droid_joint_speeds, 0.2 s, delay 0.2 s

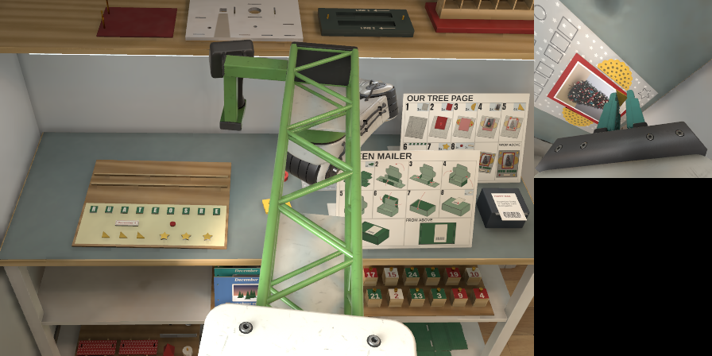R joints 33 82 -115 61 -86 60 -123, 920 -1 864, 7 2 -100, 46 89 5, 16. Torso joints 496. Base. Camera -715 33 2225, 72 5 -69, 10 -99 3

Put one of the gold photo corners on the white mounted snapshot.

[-0.22, -0.20, 0.09, -0.69, 0.13, -0.01, -0.12, 0.89, 0.000, 0.000, 0.000, 0.00]
